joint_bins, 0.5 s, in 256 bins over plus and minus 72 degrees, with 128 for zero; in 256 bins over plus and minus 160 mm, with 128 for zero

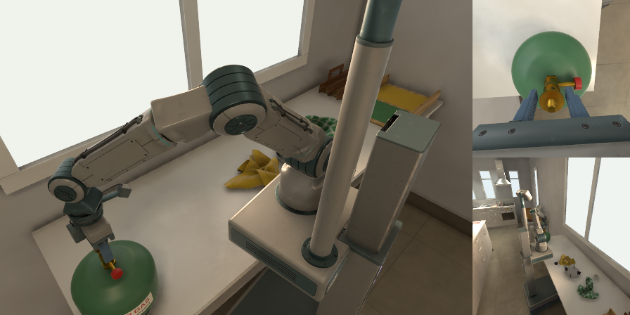R joints -89 43 -40 90 31 57 137, 316 500 1007, 0 1 -100, -99 11 0, 45. Torso joints 581. Base. Camera -227 645 1650, 51 -60 -62, -77 -64 -1

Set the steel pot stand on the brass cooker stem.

129 120 125 128 123 135 126 105 128 128 128 128
